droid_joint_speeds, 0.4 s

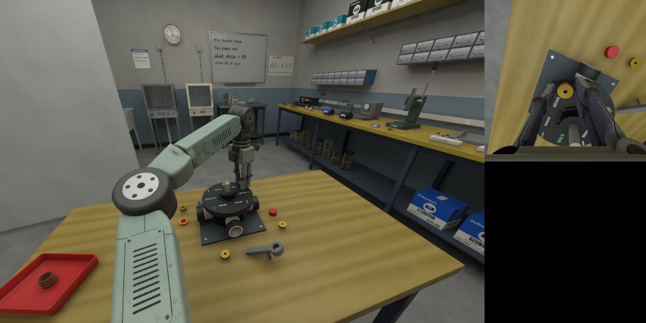R joints -5 112 83 66 72 105 14, 741 -301 116, 0 0 -100, -98 -21 0, 35. Torso joints 565. Base. Camera 238 -43 468, 80 -42 -43, -46 -89 0

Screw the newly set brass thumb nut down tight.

[-0.02, 0.11, 0.17, 0.02, -0.17, -0.11, -2.04, 0.71, 0.000, 0.000, 0.000, 0.000]
